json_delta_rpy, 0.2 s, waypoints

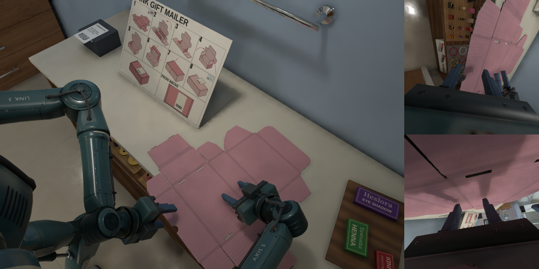R 552 -206 24, 0 77 -63, -100 -1 -1, 49. L 363 -149 30, 64 -2 -77, 77 0 64, 50. Base. Camera 265 -432 771, 37 47 -80, 78 -62 0

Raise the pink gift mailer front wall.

{"right": {"position": {"x": 0.0, "y": 0.0, "z": -10.0}, "rotation": {"roll": 0.0, "pitch": -0.1, "yaw": 0.0}}, "left": {"position": {"x": 15.6, "y": 0.4, "z": -16.0}, "rotation": {"roll": 0.2, "pitch": 0.4, "yaw": -0.1}}, "base": {"forward": 0.1, "left": 0.0, "turn_left": 0.0}}
